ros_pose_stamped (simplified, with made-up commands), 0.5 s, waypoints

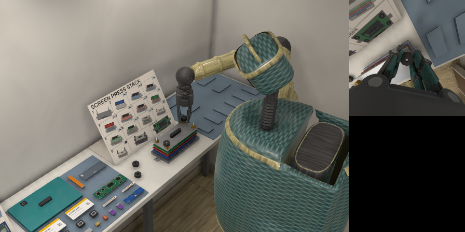R 552 -324 101, 0 0 -100, -84 -54 0, 27. Base. Camera -268 1083 1306, 43 -68 -59, -85 -53 1
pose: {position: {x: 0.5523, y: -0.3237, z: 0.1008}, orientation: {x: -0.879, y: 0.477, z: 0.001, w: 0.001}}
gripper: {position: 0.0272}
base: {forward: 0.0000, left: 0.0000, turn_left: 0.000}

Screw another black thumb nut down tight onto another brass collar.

pose: {position: {x: 0.5520, y: -0.3235, z: 0.1034}, orientation: {x: -0.853, y: 0.523, z: 0.004, w: -0.003}}
gripper: {position: 0.0167}
